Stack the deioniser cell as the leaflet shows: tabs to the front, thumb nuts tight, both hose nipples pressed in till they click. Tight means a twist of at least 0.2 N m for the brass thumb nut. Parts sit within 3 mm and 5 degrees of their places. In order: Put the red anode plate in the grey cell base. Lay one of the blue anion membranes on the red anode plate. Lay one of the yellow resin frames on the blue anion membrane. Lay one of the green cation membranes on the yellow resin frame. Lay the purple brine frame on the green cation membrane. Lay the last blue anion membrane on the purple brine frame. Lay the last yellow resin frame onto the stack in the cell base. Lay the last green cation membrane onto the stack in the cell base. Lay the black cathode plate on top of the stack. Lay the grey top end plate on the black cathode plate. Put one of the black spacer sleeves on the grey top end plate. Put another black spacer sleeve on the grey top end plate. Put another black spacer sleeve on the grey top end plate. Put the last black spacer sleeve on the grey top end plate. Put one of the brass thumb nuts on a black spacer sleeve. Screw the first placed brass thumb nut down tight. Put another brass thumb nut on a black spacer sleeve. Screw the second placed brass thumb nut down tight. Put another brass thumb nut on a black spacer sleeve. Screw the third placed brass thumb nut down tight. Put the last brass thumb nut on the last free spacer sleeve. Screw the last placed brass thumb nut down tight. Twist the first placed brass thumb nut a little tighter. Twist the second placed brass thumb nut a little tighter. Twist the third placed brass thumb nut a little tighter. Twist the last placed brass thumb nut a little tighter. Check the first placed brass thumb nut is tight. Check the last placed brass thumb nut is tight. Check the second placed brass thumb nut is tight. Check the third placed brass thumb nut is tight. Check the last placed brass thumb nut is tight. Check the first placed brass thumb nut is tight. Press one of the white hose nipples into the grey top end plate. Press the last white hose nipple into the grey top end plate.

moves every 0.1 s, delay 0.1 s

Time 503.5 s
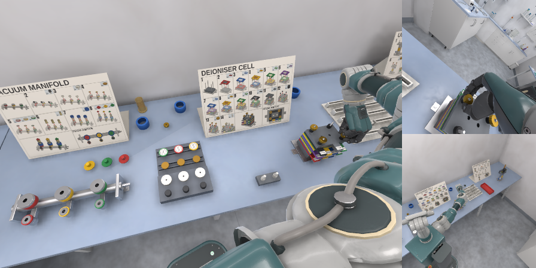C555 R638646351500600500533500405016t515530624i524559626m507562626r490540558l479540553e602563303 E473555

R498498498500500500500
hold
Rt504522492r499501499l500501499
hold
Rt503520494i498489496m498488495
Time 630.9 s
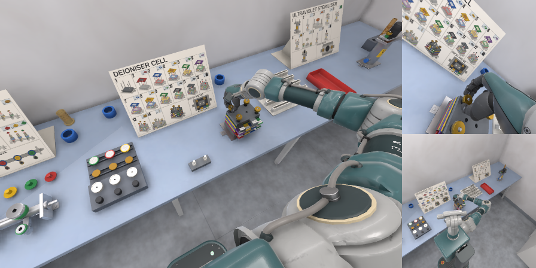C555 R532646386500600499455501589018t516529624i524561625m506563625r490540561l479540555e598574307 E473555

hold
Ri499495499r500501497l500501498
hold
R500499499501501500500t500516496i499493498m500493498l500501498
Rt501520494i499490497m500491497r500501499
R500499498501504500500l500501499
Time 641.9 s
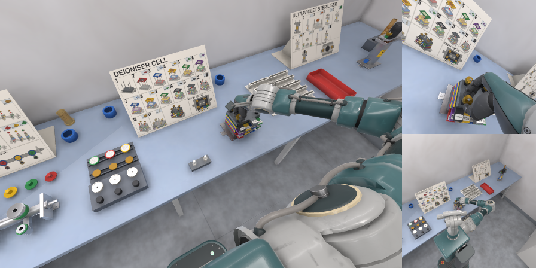C555 R539646373499600500485500599015t510530624i524558625m506562626r490542556l478542551e605568300 E473555

R501499499500516500500
R501499499500515500500t511527490m499484492
R502499499500512499500e496504504
R501499499500508499500
R501499499500506500500
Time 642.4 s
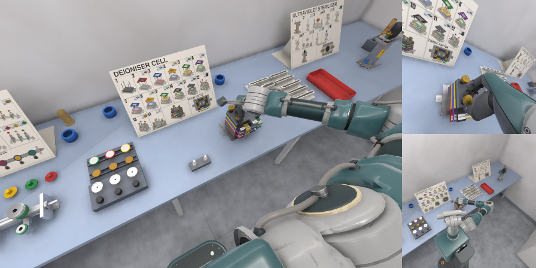C555 R539646373500600500507500600015t510531624i524558625m505562625r490542556l478542551e603572302 E473555

R502499499500506500500t512527490
R502499499500506500500
R501499499500506499500t513527489
R501499499500506499500
R501499498500506499500
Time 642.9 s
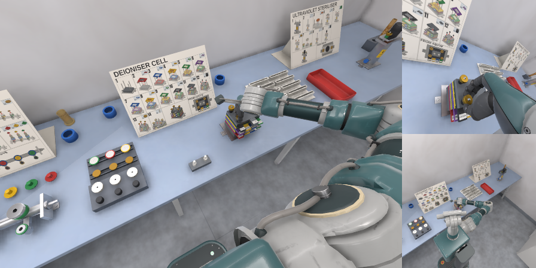C555 R539646373500600500516500599015t510531624i524558625m505562625r490542556l478542551e602574303 E473555

R501499499500505500500
R501499499500505500500
R501499499500506500500t513527490i497487495
R501499498500506499500
R501499498500506500500
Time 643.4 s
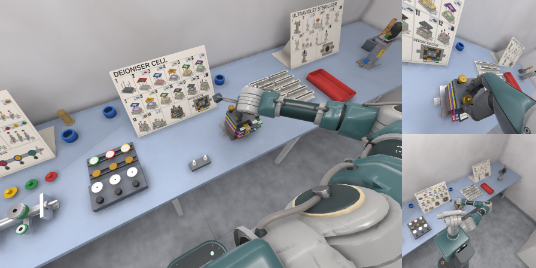C555 R539646373500600500524500597015t511531624i525558625m505562625r490542556l478542551e601575304 E473555

R501499499500506500500t513528489i496486494
R501499499500506500500
R501499499500506499500
R501499499500506499500
R501499498500506500500t514528489
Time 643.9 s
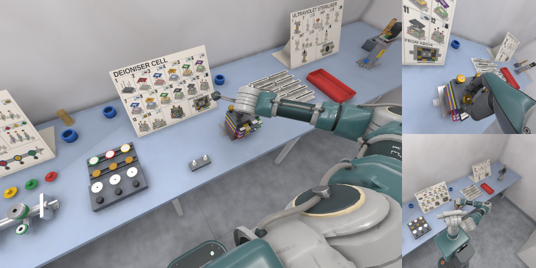C555 R539646373500600500533500594014t512531624i525558625m505562625r490542556l478542551e599577304 E473555

R501499498500506500500
R501499498500506500500
R500499499500506500500
R500499499500506500500
R500499499500506500500
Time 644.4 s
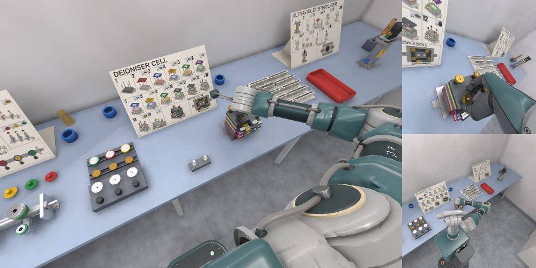C555 R539646373500600500541500591014t512531624i525558625m505562625r490542556l478542551e598579305 E473555

R500499498500506499500t515528489i495485494
R501499498500509499500
R501499498500513500500
R500499498500497500500
Ri497486494
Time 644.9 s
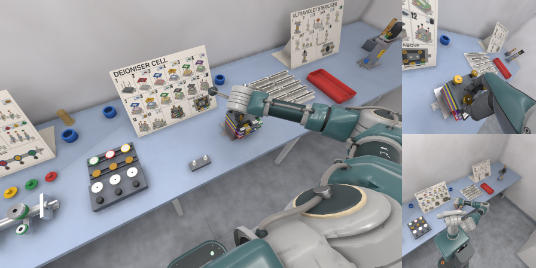C555 R539646373500600501553500585013t519533624i523558625m505562625r490542556l478542551e596581306 E473555

Rt501523491i498486494m501481492
Rt490510496i499488496m501486495
hold
R498499497500500500500i498488495
Rt489509496i497486494m498486493
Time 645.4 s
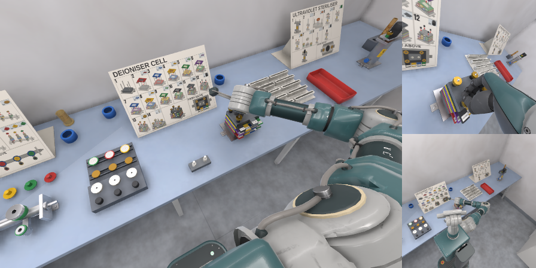C555 R540645373500600501546499589000t530551618i524556625m507557625r490542556l478542551e597580304 E473555

Ri497486494
Ri497486495
Rt493508497i497487495m500488494
Rt491497501i499496498m501497497r500499502l500499501
Rt491480506i501511500m501511500r500499503l501498506
Rt490469506i501516501m501516500r500499506l501498505
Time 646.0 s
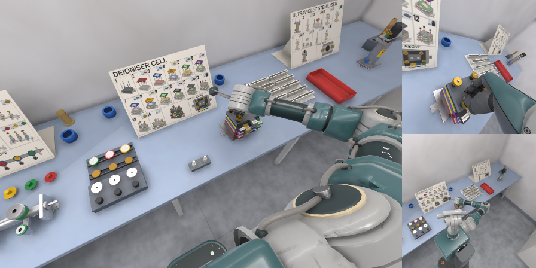C555 R540645374500600501546499589000t529550618i523556625m506556625r490542557l478541551e596580305 E473555

Rt488465506i501516501m501519501r500499505l501499507
Rt486463505i500512500m500511500
Rt484468502m500504500r500500502
Rt493493500i500502499r500500502l500500501
Rt499506500
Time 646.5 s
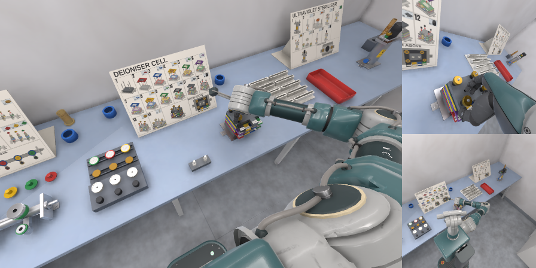C555 R540645374500600501546499589051t513509624i524575625m506575625r490541563l479539559e597580306 E473555

Rt503511501i500499500r500500502
R499497498
R499492496
R499486495
R499483496r500499501
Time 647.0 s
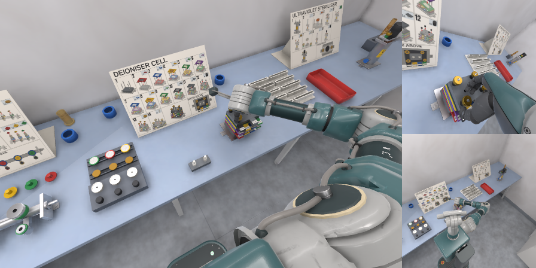C555 R539644373500600501545499589040t515519625i524574625m506574625r490541565l479539559e597579306 E473555

R500484498
hold
hold
hold
hold
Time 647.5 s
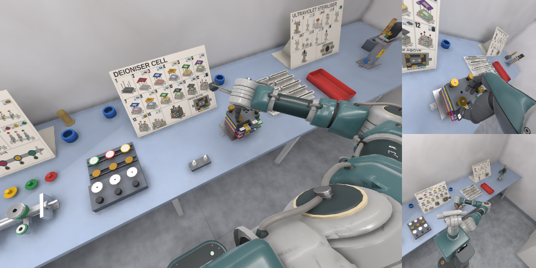C555 R539639373500600501545499589040t515519625i524574625m506574625r491540566l479539559e598578306 E473555

hold
R499499499
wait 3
R499500499500490500500t500503500i500498500m500497500
R499500498499480500500t500508499i500497500r500500499
R500499498499470499500t500502500i500499500m500498500r499500500
R500499498500465500500t500507499i500497500m500497500r500500499
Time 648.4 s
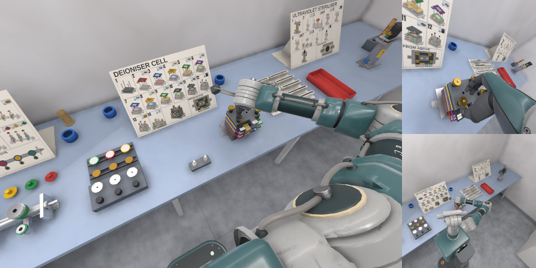C555 R539640373500600500523500597033t515524624i524571625m506572625r490540566l479539559e601573303 E473555

R500499498500462500500t500498500i500500501m500500501r500501500
R500500498500463500500m500500501
R499499498500467500500i500501500m500501500
R499500498500473501500
R499499498500480501500
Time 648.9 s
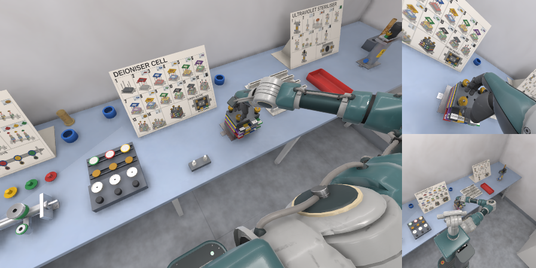C555 R539640373500600499466501594034t515523624i524571626m506571625r490541566l479539559e607563299 E473555

R500499499500487500500
hold
R499499499500498500500
R499499498
hold
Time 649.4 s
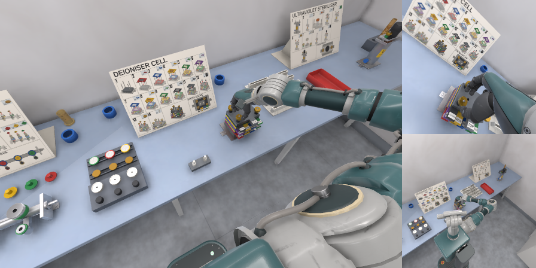C555 R539640373500600499455501589034t515522624i524571625m506571625r490541566l479539559e607562298 E473555

hold
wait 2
R499504499
R500508499
R500510499501500500500
R500509499
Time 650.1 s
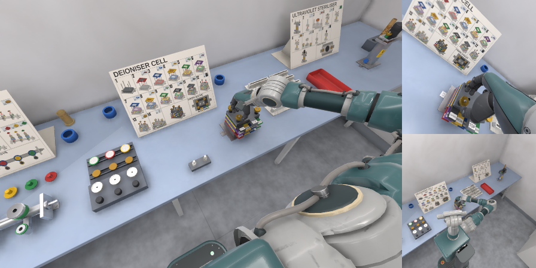C555 R539642373500600500455500589034t515522624i524571625m506571625r490541566l479539559e607563299 E473555

R500509499
R500509499
hold
R499502498
hold
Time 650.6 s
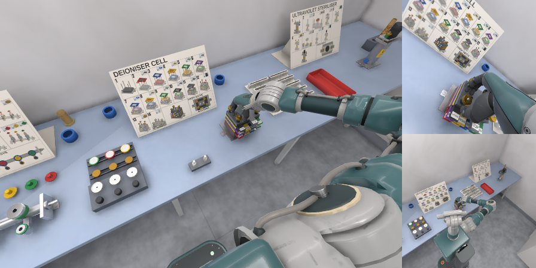C555 R539646373500600500455500589034t515522624i524571625m506571625r490541566l479539559e606565299 E473555

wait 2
Rt500505500i500495500m500495500
hold
Ri500495500m500495500
Rt500504500i500495500m500495500
Ri500495500m500495500
Rt500501500i500495500m500495500
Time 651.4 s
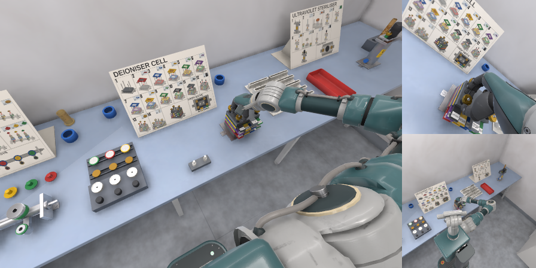C555 R539646373500600500455500589024t515527624i524565625m506566625r490541566l479539559e606565299 E473555

Rt500498500i500495500m500497500
Rt500503499i499498499m500498499
Rt501510498i499497499m500496498r500500498l500500499
Rt501515496i499496498m500495497r500500497l500500497
Rt501511498m500496498l501500497
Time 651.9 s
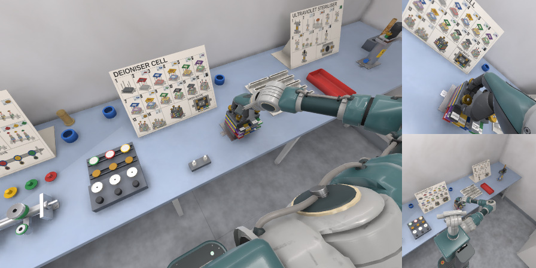C555 R539646373500600500455500589019t515528624i524562625m506562625r490541565l479539559e606565299 E473555

Rm500495498r500500497
Ri499495499r500500497l501501498
Rl500500498
Rr500500497l500500498
Rl500500498
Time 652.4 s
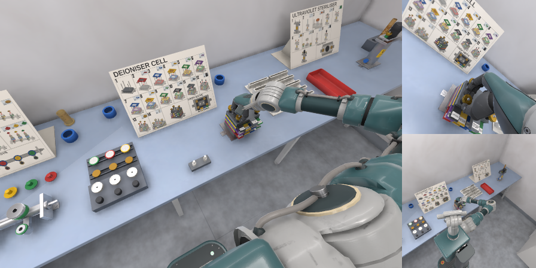C555 R539646373500600500455500589018t515529624i524562626m507562625r491540560l479540554e606565299 E473555

Rr499500497l500501498
Rt501512497i499494498m499494498r499501498l500501498
R499499499500501501500t502519494i498491497m499491496
R499499499500503501500m499490496r500501499l500501499
R500499499500507500500t503521493i498490497r500501499l500501499
R500499499501512500500t503522493m500490496
R500499499501515500500t504524492i498488496m500488496r500501499
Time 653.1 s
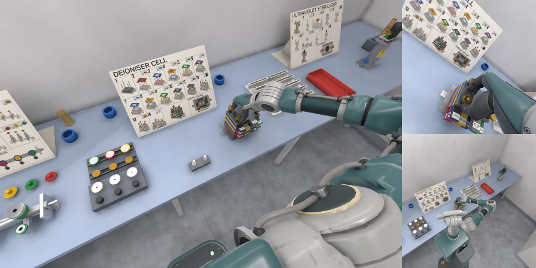C555 R539646373500600500460500592017t514530624i523561625m506562625r490542557l478541552e606566299 E473555

R500499499500515500500t505527490i498487495m500487495r500501499
R500499499500515500500t506528489i498486495m499486494
R500499499500515500500t507528489
R500499499500515500500t509528489
R500499499500515500500
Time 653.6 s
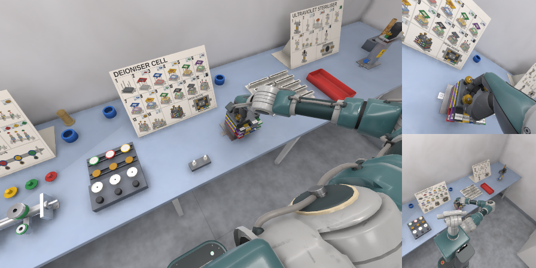C555 R539646373499600500485500599016t510531624i524560625m506562626r490543556l478542551e605569300 E473555

R500499499500516500500
R500499499500515500500t512528489m500485493
R500499499500512500500
R500499499500508500500t515528489
R500499499500506499500
